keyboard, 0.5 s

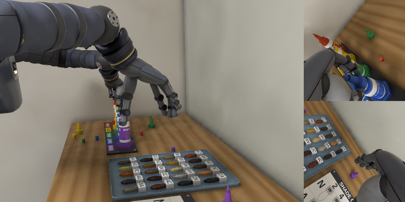R -20 158 684, 0 100 0, 81 0 59, 96, tips 15 -12 123, 21 106 124, 4 106 125, -13 107 122, -28 104 102. L -136 249 1259, 0 100 0, -19 0 -98, 23, tips 15 -28 124, 24 -66 125, 6 -65 125, -10 -42 56, -22 -42 51. Base. Camera 395, -1 18 98, 100 5 0

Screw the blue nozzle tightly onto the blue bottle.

L> f7 x15
